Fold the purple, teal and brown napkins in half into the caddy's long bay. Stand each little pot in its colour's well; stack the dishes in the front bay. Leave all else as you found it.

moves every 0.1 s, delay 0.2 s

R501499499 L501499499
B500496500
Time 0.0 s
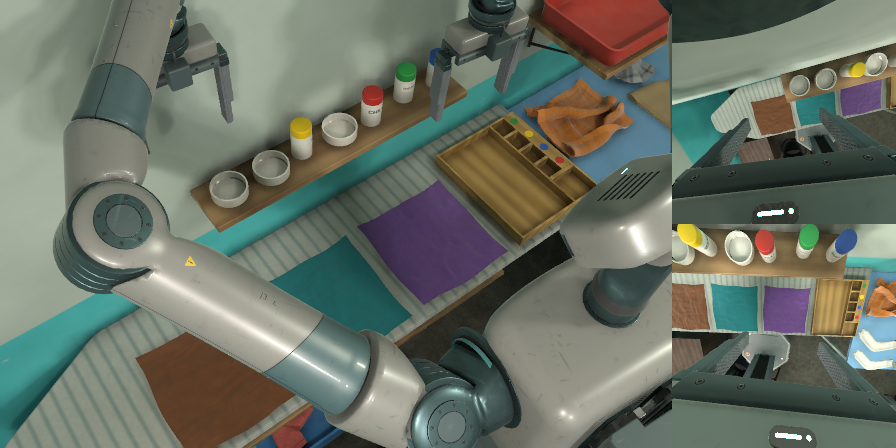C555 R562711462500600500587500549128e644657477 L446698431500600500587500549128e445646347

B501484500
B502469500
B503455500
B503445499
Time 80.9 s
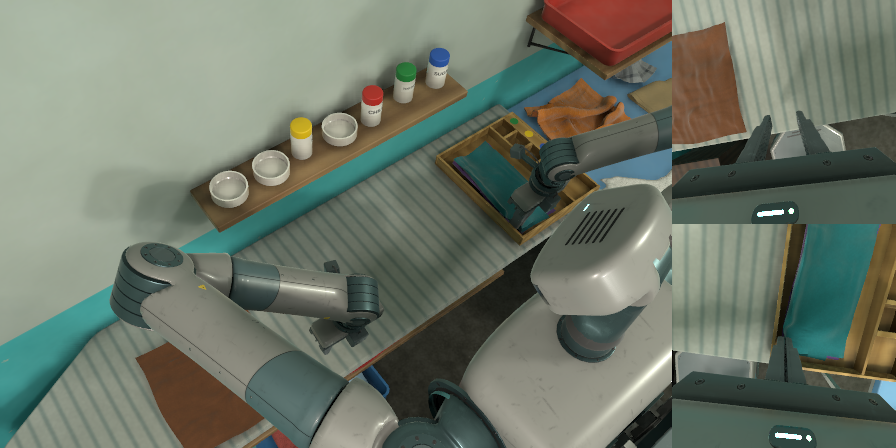C555 R610821474492599511581500559002e689712459 L506811395489598517583500555046e441704365

R502498502
R502498502
R502498502
R501495501
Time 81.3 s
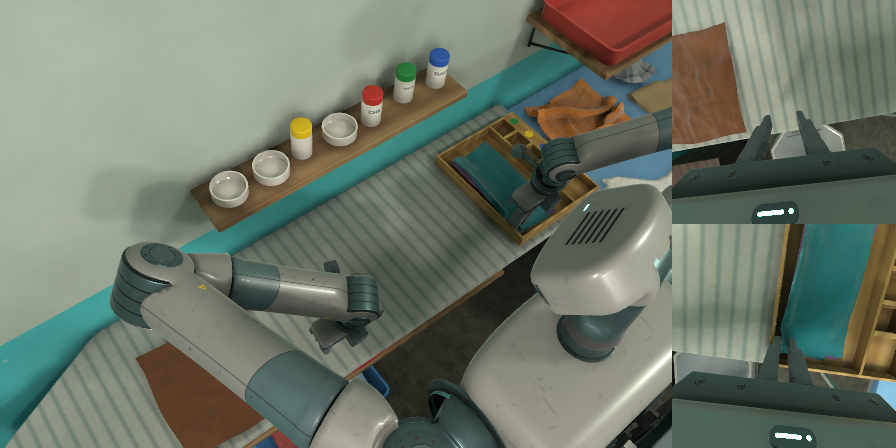C555 R611820475492599512581500559014e690712459 L506811395489598517583500555046e441704365

R501490500500500500503
R500481499
R499473498
R496471499
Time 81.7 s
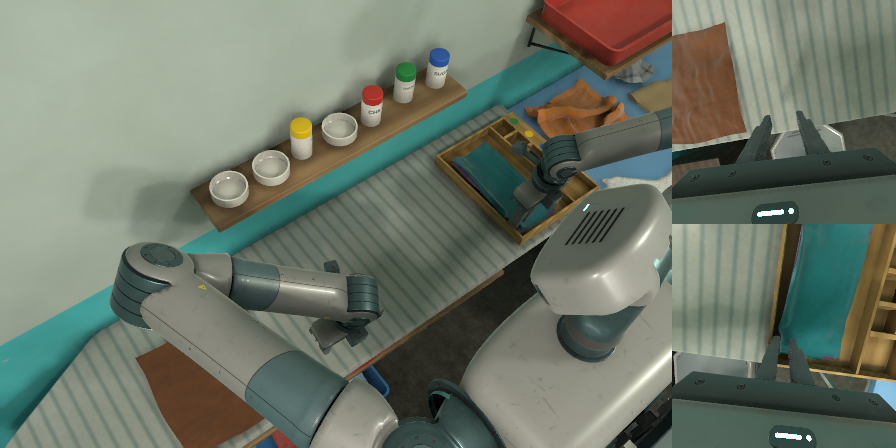C555 R611819476492599512581500559017e691711458 L506811395489598517583500555046e441704365

R492473499500500500505
R484480499
R473485498501500500503
R460489497
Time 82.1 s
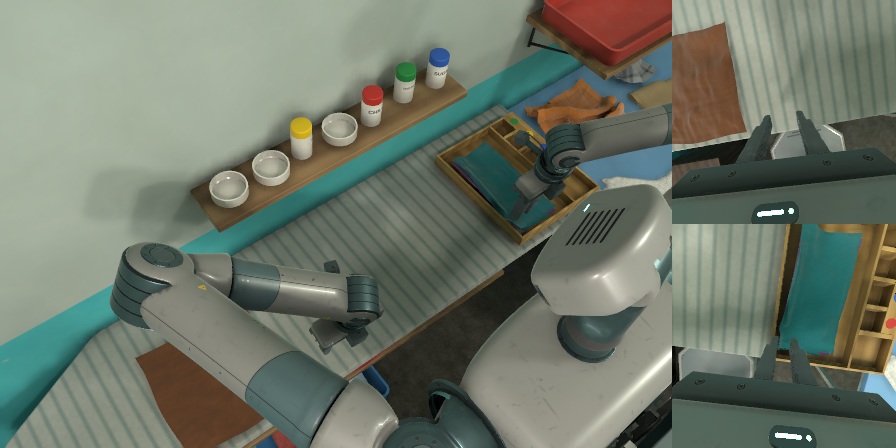C555 R610811475492599512581500559022e693709457 L506811394489598517583500555046e441704365

R449490495502500501503
R438491494e445504537
R432493492502500502504e435503538
R428494491e429505537
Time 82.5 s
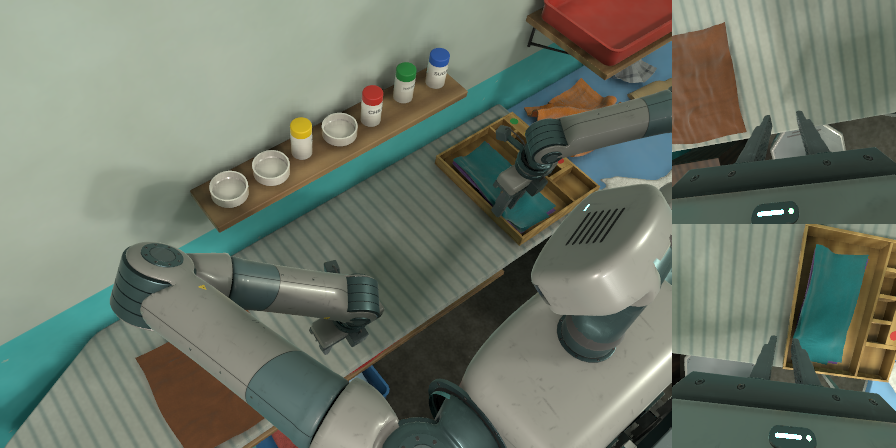C555 R597807475491599513581500559028e685710463 L506811395489598517583500555046e441704365

R426495490502500501503e426508533
R427496488502500501500e424510528
R430497486502500501500e425509523
R435498483e429507518
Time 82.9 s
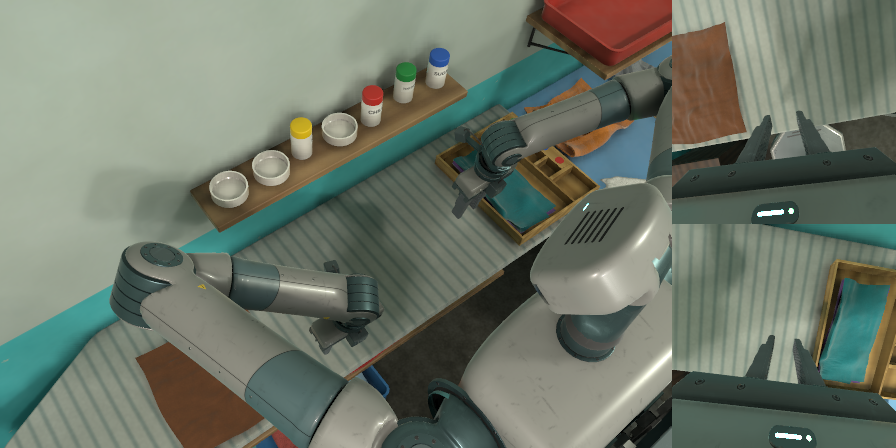C555 R575805473490598515581499559035e664712475 L506811395489598517583500555046e441704365

R440498482501500501503e435508513
R443499481e437508509
R445499480e439507506
R445500480501500501500e439507503
